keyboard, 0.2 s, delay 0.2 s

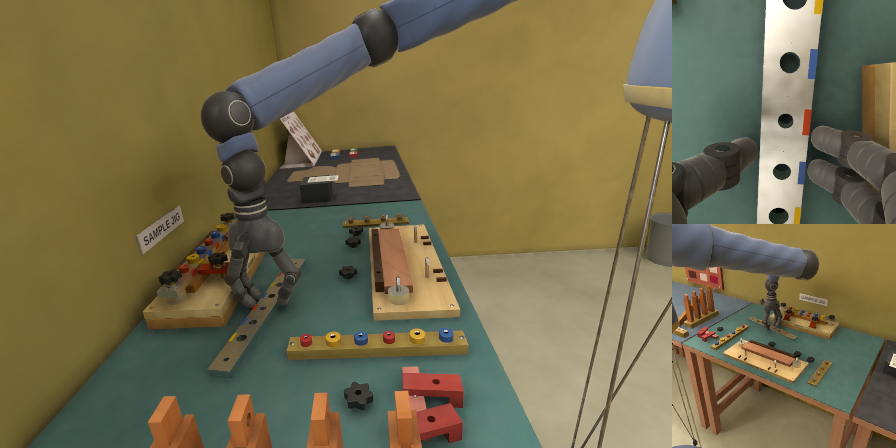R -180 401 665, 0 100 0, -97 0 23, 43, tips 0 -34 176, 15 32 178, -15 32 178. Camera 426, -3 36 93, 100 9 0

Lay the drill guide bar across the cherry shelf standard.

> d1 f1 x22 thumb 0 6 -3 index 0 -3 -2 middle 0 -3 -3
